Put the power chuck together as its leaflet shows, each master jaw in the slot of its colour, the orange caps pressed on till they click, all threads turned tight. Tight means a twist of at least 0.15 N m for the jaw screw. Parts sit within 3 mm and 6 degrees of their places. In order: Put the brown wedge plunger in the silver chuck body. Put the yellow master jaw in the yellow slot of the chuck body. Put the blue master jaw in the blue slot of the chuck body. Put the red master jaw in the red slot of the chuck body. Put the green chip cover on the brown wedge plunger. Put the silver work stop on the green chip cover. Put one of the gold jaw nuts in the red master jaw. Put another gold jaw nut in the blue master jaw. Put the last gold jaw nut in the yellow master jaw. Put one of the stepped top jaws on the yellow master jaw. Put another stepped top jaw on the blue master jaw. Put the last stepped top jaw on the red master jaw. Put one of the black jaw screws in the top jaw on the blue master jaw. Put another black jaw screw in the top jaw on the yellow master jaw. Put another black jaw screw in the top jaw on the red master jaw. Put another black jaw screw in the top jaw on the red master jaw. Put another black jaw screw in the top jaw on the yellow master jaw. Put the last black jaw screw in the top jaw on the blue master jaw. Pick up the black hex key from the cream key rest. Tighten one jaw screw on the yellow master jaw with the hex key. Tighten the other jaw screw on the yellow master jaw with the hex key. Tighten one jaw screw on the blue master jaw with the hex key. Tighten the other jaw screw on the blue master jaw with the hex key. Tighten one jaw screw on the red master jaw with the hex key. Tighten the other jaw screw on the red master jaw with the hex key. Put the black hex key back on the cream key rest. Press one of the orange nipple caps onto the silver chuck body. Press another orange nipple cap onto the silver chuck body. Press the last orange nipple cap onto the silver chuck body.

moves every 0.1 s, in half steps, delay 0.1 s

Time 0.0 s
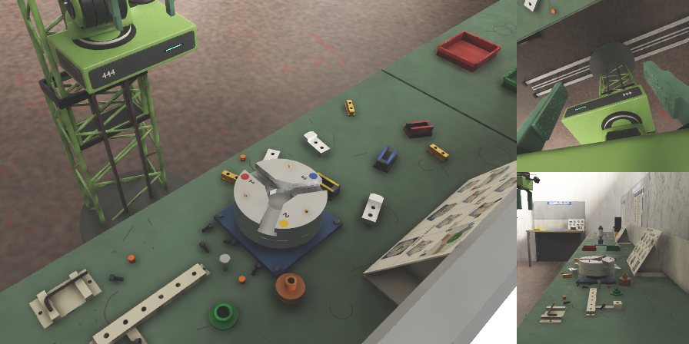C546 R443615468500600500419500442104e401463528

hold
R500502500
R500510500e500510500
R500520500e500520502
R500528500e498530502
R500536500e500536502
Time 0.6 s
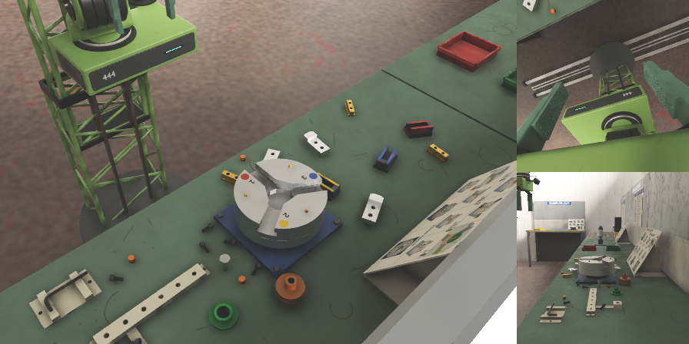C546 R443618468500600500419500442104e401465528

R500544500e503542496
R500552500e507542491
R500548500e505542495
R500544500e502542498
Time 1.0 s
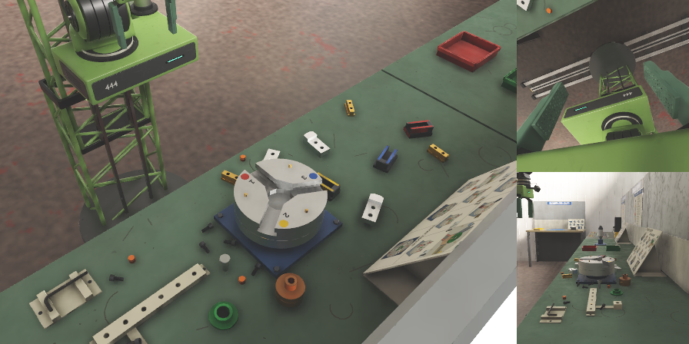C546 R443627468500600500419500442104e402473527

R500542500e500542500
R500542500e500542500
R500540500e498542502
R500540500e500542502
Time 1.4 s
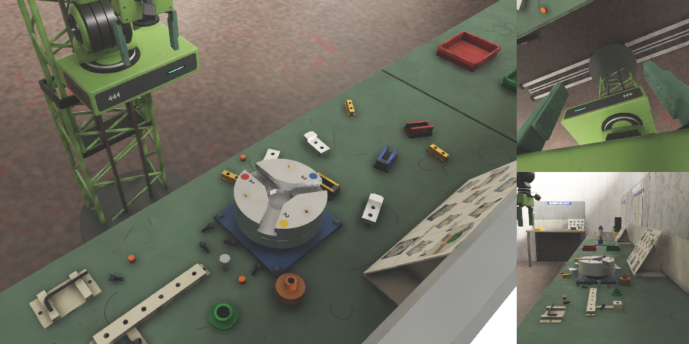C546 R443636468500600500419500442104e402482526

R500544500e500542498
R500542500e500542500
R500538500e498542502
R500540500e500542502
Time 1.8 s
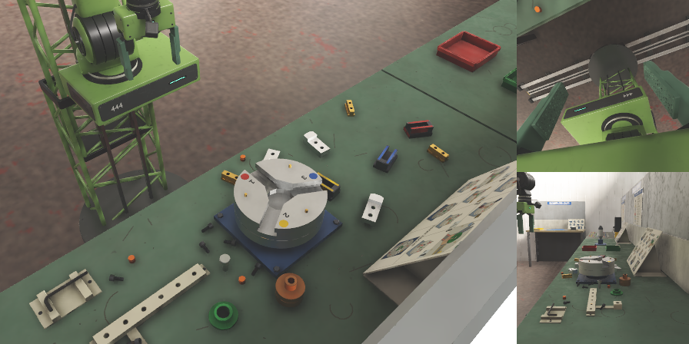C546 R443645468500600500419500442104e402491526

R500540500e500542502
R500542500e500542500
R500542500e500542500
R502544500e500542498
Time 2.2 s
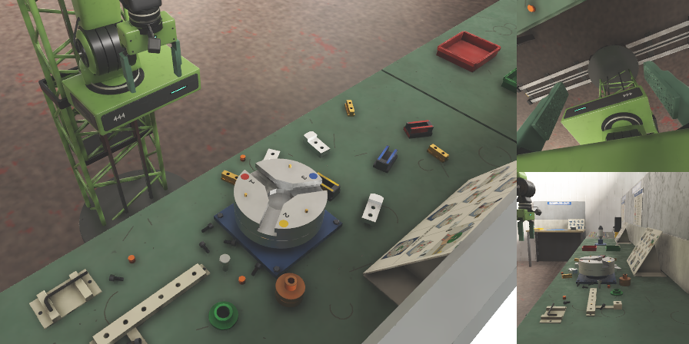C546 R443654468500600500419500442104e402500527

R500542500e500542500
R500542500e500542500
R500540500e498542502
R500540500e500542502
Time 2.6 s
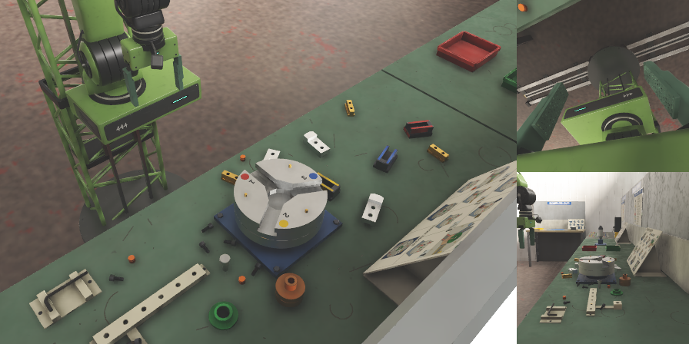C546 R443663468500600500419500442104e402509526

R500540500e500542502
R500542500e500542500
R500538500e497542504
R500532500e492542511
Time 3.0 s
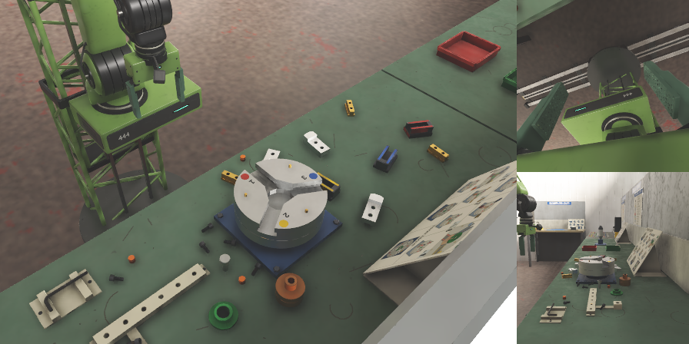C546 R443672468500600500419500442104e402518527

R500522500e492532511
R500512500e497516506
hold
hold
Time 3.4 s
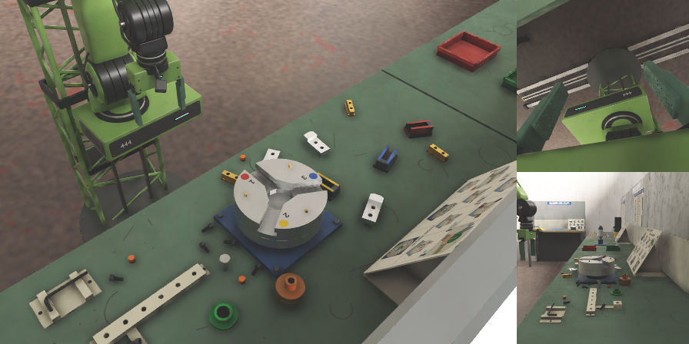C546 R443677468500600500419500442104e401525529

hold
hold
R512492486500500500497
R525484465500498500491
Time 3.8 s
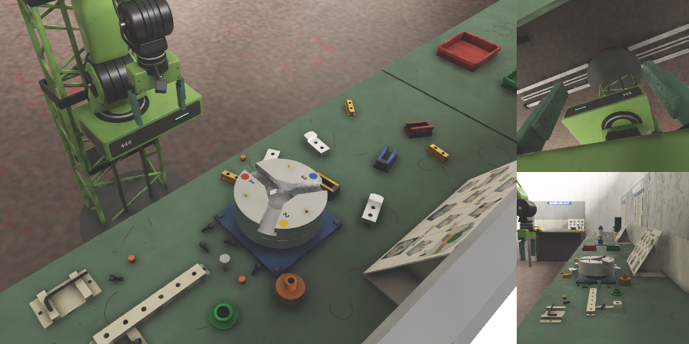C546 R443677468500600500419500442104e401525528

R543474441
R557466425500498500494
R567462415500498500500
R570462409500496500491
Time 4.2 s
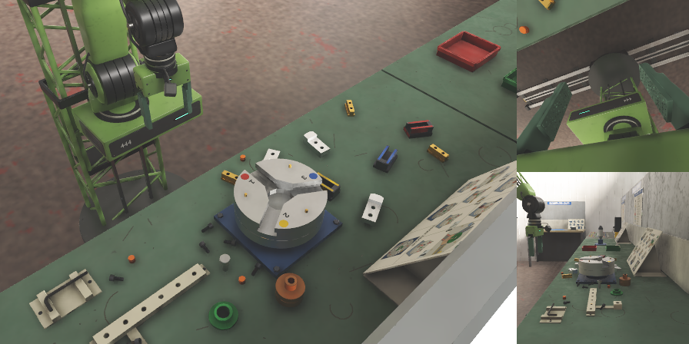C546 R451672457499600500420500441090e405525522

R570466407
R570474405498496500487
R572484403
R572490403498496498484
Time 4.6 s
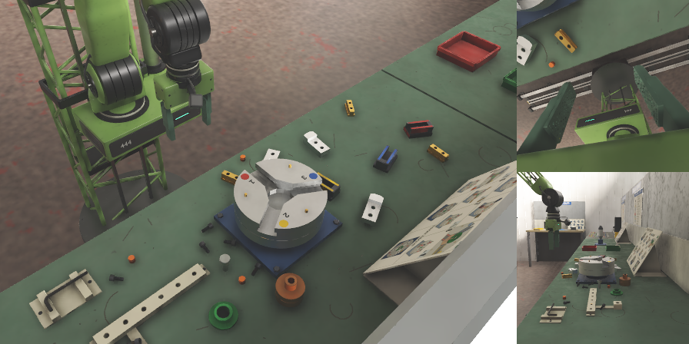C546 R466664437499600501421500439073e414528510

R572496403
R572500403500498500484
R575504402500496500500
R574508404498496498489
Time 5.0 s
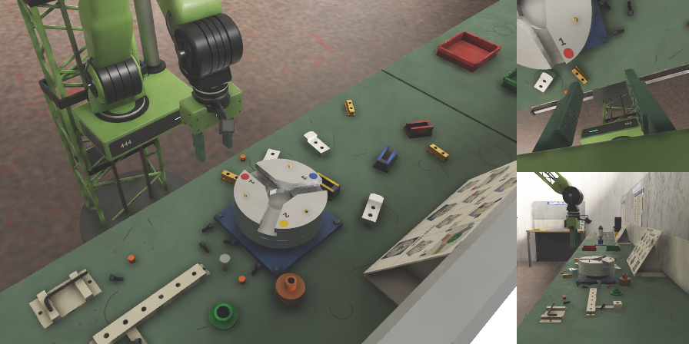C546 R482663417499600501422500437050e427533493

R570518407498496498500
R570534407
R567552411498498500500
R562562418498498500500
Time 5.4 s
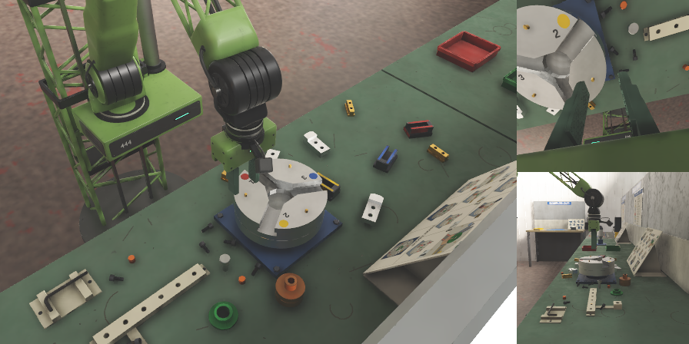C546 R498667396500600501424500435039e440542475

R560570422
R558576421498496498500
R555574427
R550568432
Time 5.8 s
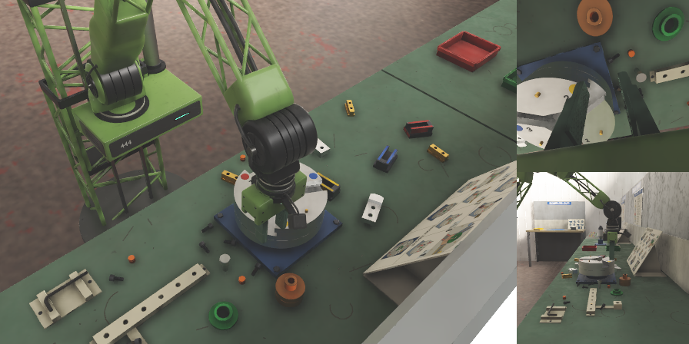C546 R511681379500600501425500433039e453555457

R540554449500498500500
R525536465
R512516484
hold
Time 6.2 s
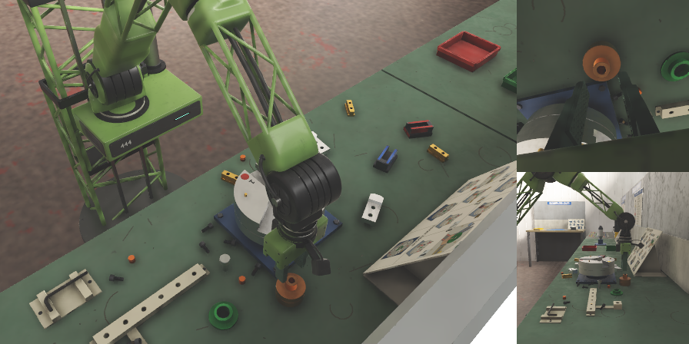C546 R519692368499600501426500432039e462567446

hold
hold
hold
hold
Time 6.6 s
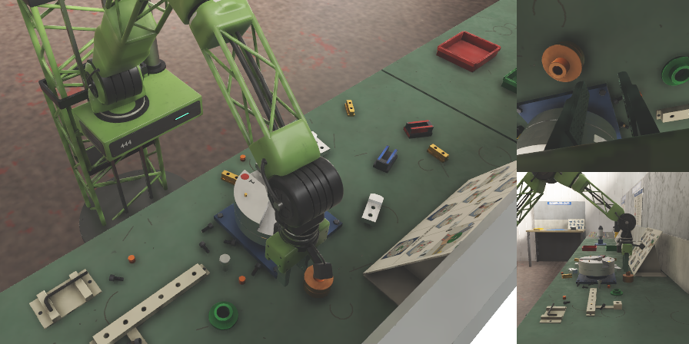C546 R520693367500600501426500432039e462567445

R515500506
R535500513498500500500
R558500520
R569498526
